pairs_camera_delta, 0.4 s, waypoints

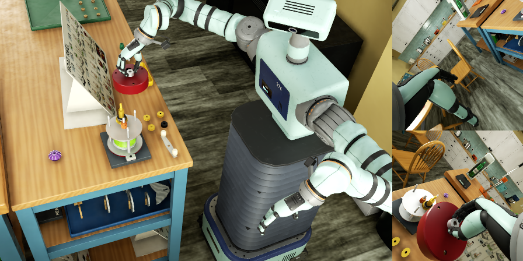R -216 -195 1461, -7 68 73, -89 29 -35, 16, tips 12 26 104, 19 54 105, 5 54 105. L 205 229 1099, -7 68 73, 92 -24 32, 81, tips 13 10 103, 18 -89 104, 3 -90 105. Base. Camera 1188, 8 -68 -73

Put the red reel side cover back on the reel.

R: position x=-8 y=+68 z=-87 rotation rx=+0.0 ry=-0.6 rz=-0.7 grip=-14 thumb thumb_x=+1 thumb_y=+19 thumb_z=-7 index index_x=-1 index_y=-9 index_z=-3 middle middle_x=+0 middle_y=-11 middle_z=-4 | L: position x=+0 y=+0 z=+0 | base forward=+0 left=+0 turn_left=+0.0
